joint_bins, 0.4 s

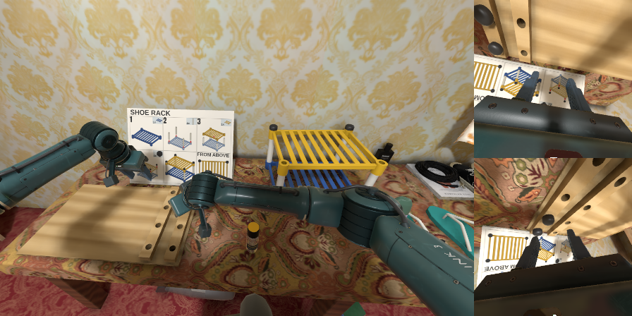R joints 68 -2 -89 82 40 -59 49, 483 189 107, 46 44 -77, -69 73 1, 52. L joints 57 56 -55 88 64 -76 24, 565 366 129, 36 -1 -93, 3 100 0, 52. Torso joints 120. Base. Camera 116 7 562, 80 6 -60, 8 -100 0

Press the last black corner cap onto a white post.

127 126 128 122 126 131 127 121 144 92 124 88 117 126 121 121 128 128 128 128
